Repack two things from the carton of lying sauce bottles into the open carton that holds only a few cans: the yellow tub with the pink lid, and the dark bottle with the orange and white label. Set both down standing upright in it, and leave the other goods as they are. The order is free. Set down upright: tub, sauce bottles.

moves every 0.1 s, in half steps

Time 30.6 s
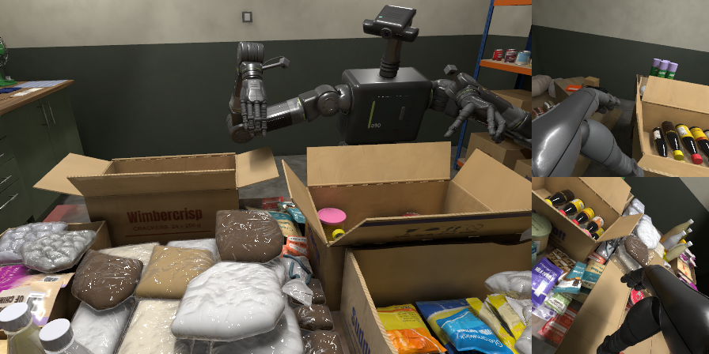C525 R494574498500600500510500401096t515488623i521606624m504606625r487607622l472604602e475592557 L635574471447563443446527580096t515512623i521394624m504394625r487393622l472396602e716590517

R501498502 L501498502
hold
Ri501500500r500489501l500498501
R503496503i502500500m501500500r500458494l502476507 L503498503
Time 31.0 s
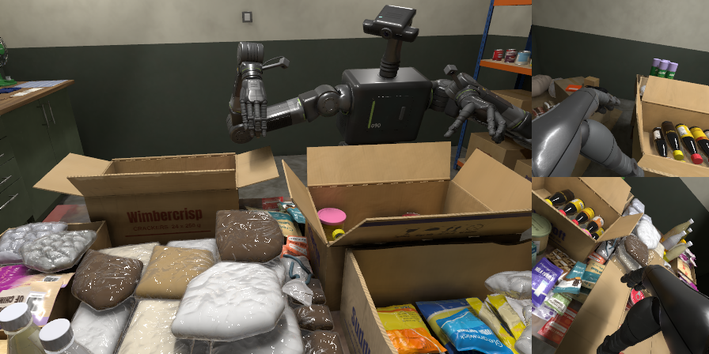C525 R494574498500600500510500401096t515488623i521606624m504606625r487604622l472604603e475592557 L635574471447563443446527580096t515512623i521394624m504394625r487393622l472396602e715590517

Ri502500500m502500500r502437467l506446496
Rm502500500r503449447l507439468
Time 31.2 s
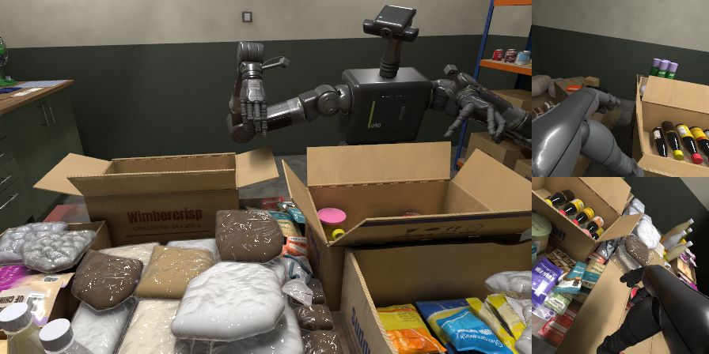C525 R494574498500600500510500401096t515488623i523605624m505606625r488562613l474577609e474592557 L635574471447563443446527580096t515512623i521394624m504394625r487393622l472396602e716590517

Rr502477457l505461455
Rl501489465
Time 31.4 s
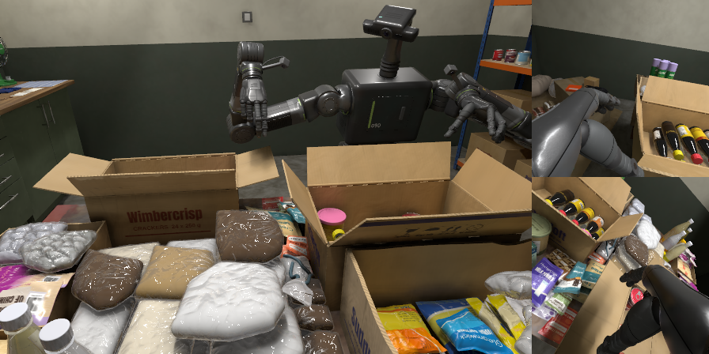C525 R494574498500600500510500401096t515488623i523606624m506606625r490539574l479538577e474592557 L635574471447563443446527580096t515512623i521394624m504394625r487393622l472396602e716590517

Rr500500496l500500486
Rr500500498l501500497
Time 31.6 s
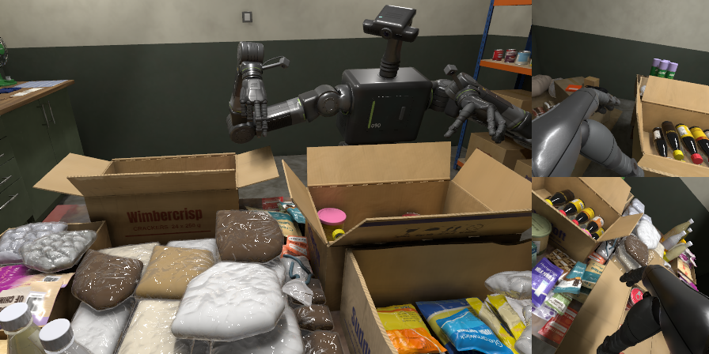C525 R494574498500600500510500401096t515488623i523606624m506606625r490539571l478538563e474592557 L635574471447563443446527580096t515512623i521394624m504394625r487393622l472396602e716590517

R503496500r500500498l501500498
R512490493497496503500r500500498
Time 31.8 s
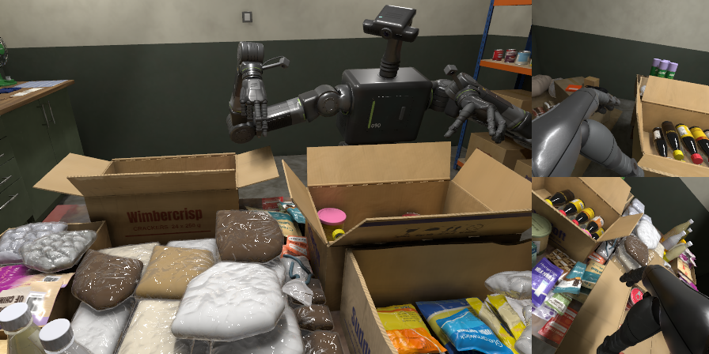C525 R494574498500600500510500401096t515488623i523606624m506606625r490539569l479538563e474591557 L635574471447563443446527580096t515512623i521394624m504394625r487393622l472396602e716590517

R526482481494490505500r500500498
R541472468491484508500r500500498l500500498
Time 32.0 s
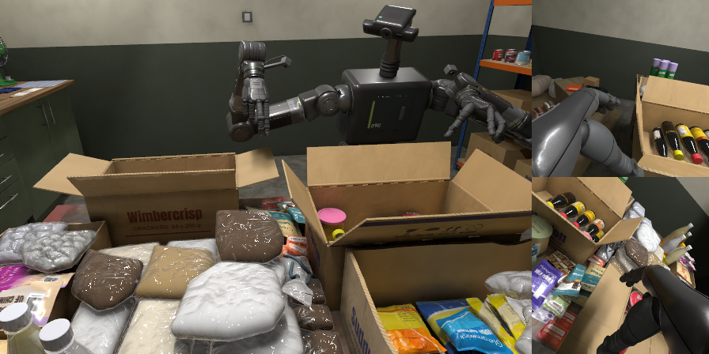C525 R496573496499600498513498401096t515488623i523606624m506606625r490539568l479538562e474589557 L635574471447563443446527580096t515512623i521394624m504394625r487393622l472396602e716590517

R556464458488478507500e493452485
R568458454486474509500l500501499e493442482
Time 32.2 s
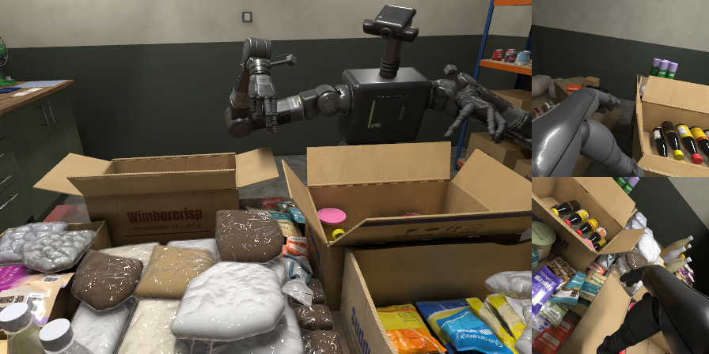C525 R501570491496600494521495402096t515488623i523606624m506606625r490539567l479538560e473584556 L635574471447563443446527580096t515512623i521394624m504394625r487393622l472396602e716590517

R578456453485472510500r500501499e496428483
R584460457486472509500e495418494
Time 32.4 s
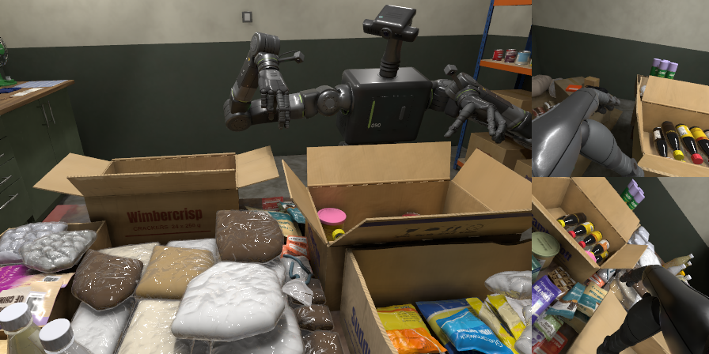C525 R509565486493599489530492405096t515488623i523606624m506606625r490540567l479539560e473577554 L635574471447563443446527580096t515512623i521394624m504394625r487393622l472396602e716590517

R582464464487474506500
R575472469488478505500e503420510
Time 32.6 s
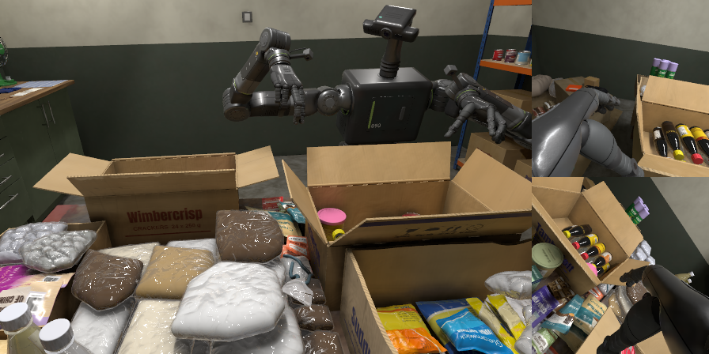C525 R517562482491598485539489409096t515488623i523606624m506606625r490540566l479539560e472568554 L635574471447563443446527580096t515512623i521394624m504394625r487393622l472396602e715591517

R562476475490484503500e505420519
R547482482490488500500e507428528
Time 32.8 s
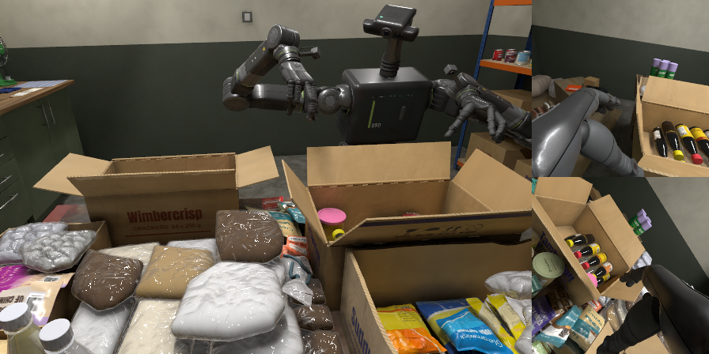C525 R523559479490598481545487412096t515488623i523606624m506606625r490540566l479539560e473559556 L635574471447563443446527580096t515512623i521394624m504394625r487393622l472396602e716590517

R535488486492492499500e508440532
R524488488492496496500e508450532
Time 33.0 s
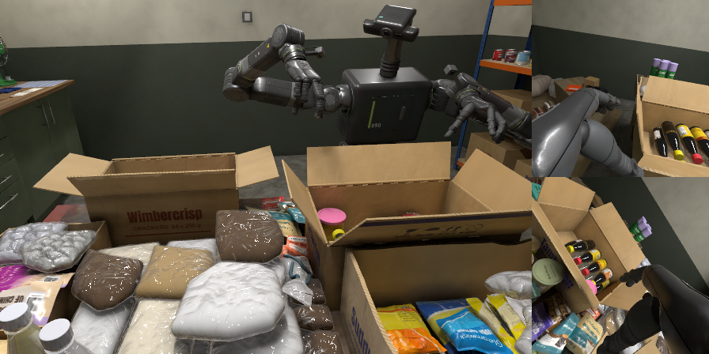C525 R526559477491597479547486413096t515488623i523606624m506606625r490540566l479539560e474552559 L635574471447563443446527580096t515512623i521394624m504394625r487393622l472396602e716590517

R515492493492498496500e510460531
R507492496495500497500e508472522
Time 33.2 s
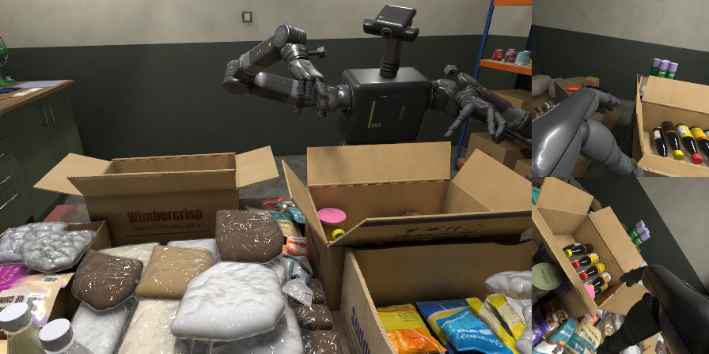C525 R528558475492597476548482414096t515488623i523606624m506606625r490540566l479539560e475547562 L635574471447563443446527580096t515512623i521394624m504394625r487393622l472396602e715590517

R504494499e504484515
Re501494504
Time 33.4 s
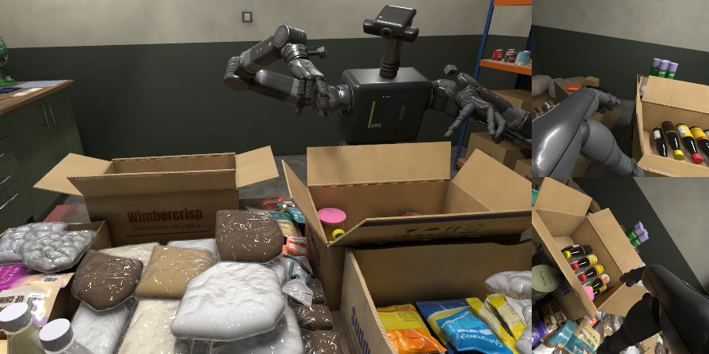C525 R529557475493597475548481414096t515488623i523606624m506606625r490540566l479539560e476545564 L635574471447563443446527580096t515512623i521394624m504394625r487393622l472396602e715590517

hold
hold
